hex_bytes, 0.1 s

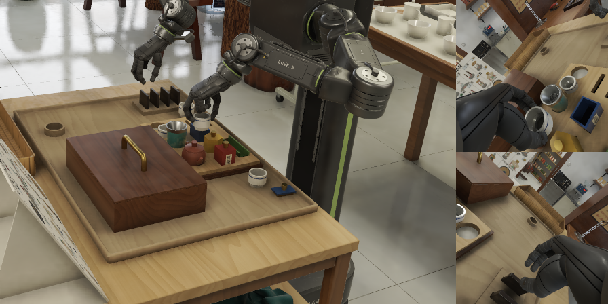R -161 709 1770, 0 100 -1, -86 0 -51, 16, tips 13 25 104, 20 54 105, 5 54 105, -9 34 56, -18 33 50. L -3 692 1514, 1 100 0, 98 -1 22, 37, tips 13 -15 104, 20 -65 105, 5 -64 105, -8 -35 47, -19 -35 43. Base. Camera 1614, 4 46 89, 100 -9 0

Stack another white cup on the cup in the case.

7F87FB833800800800CCA8008008008008008008008008008008008008008008008CB7578067FC7FF837BB9800800800800800800800800800800800800800800800800800800
